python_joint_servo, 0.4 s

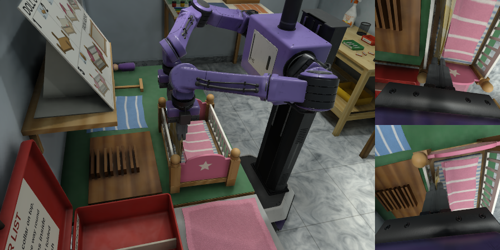R joints 107 -5 78 61 -36 -105 10, 519 94 189, 0 0 -100, -100 5 0, 3. L joints 125 51 55 95 81 99 -88, 530 285 189, 0 0 -100, -100 6 0, 3. Torso joints 674. Base. Camera 720 944 793, -23 -74 -63, -96 26 5
right.servo_j([1.869, -0.083, 1.353, 1.073, -0.623, -1.826, 0.170])
right.gripper.move(0.003)
left.servo_j([2.189, 0.893, 0.955, 1.659, 1.409, 1.723, -1.537])
left.gripper.move(0.003)
torso.move(0.674)
base.move(0.000, 0.000, 0.000)

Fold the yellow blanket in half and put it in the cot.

right.servo_j([1.867, -0.082, 1.351, 1.077, -0.627, -1.820, 0.170])
right.gripper.move(0.000)
left.servo_j([2.185, 0.894, 0.954, 1.660, 1.408, 1.719, -1.535])
